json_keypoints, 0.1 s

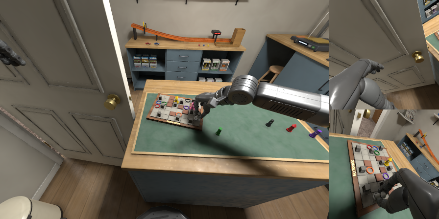R 486 -225 919, 0 6 -100, 91 42 3, 11, tips 14 30 125, 23 55 127, 6 58 125, -10 43 56, -22 42 51. L 427 323 1190, 0 0 -100, -100 0 0, 96, tips 15 12 123, 21 -106 124, 4 -106 125, -13 -107 122, -28 -104 102. Base. Camera 122 -11 1329, 70 -10 -70, -13 -99 1
{"right": {"points": [485.7, -231.9, 1038.7, 471.7, -231.8, 918.4, 500.2, -218.8, 919.2], "thumb": [14.0, 30.4, 125.0], "index": [23.2, 55.1, 127.0], "middle": [5.9, 58.5, 125.0], "ring": [-10.1, 42.7, 56.1], "little": [-21.7, 41.7, 51.2]}, "left": {"points": [426.6, 323.2, 1310.1, 368.9, 323.1, 1190.0, 484.9, 323.1, 1190.2], "thumb": [15.1, 12.0, 123.1], "index": [21.1, -105.6, 124.2], "middle": [4.0, -106.2, 125.3], "ring": [-12.6, -106.9, 121.5], "little": [-28.2, -104.4, 102.2]}, "base": [0.0, 0.0, 0.000]}

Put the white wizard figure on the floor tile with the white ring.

{"right": {"points": [482.8, -240.3, 1067.0, 460.5, -243.7, 946.5, 506.0, -223.6, 947.8], "thumb": [14.8, 23.8, 123.9], "index": [24.4, 71.5, 124.7], "middle": [5.9, 65.6, 125.0], "ring": [-10.1, 41.2, 61.8], "little": [-20.7, 39.0, 55.8]}, "left": {"points": [426.8, 323.3, 1310.1, 369.0, 323.1, 1190.0, 485.0, 323.1, 1190.2]}}
